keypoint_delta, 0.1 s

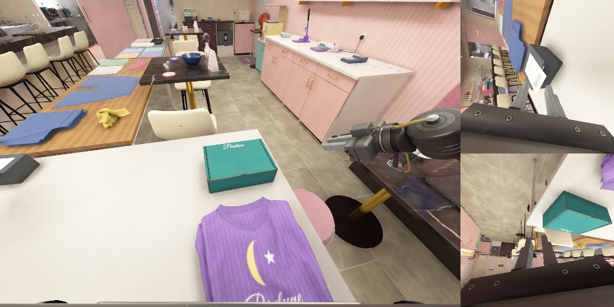R 308 315 357, -40 67 63, -72 19 -66, 18. L -882 425 291, -39 49 78, 17 87 -46, 31. Base. Head 0 45. Camera 543, 0 71 71, 100 0 0

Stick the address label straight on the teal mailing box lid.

R500500500 L483541502490470519499473507 E500500
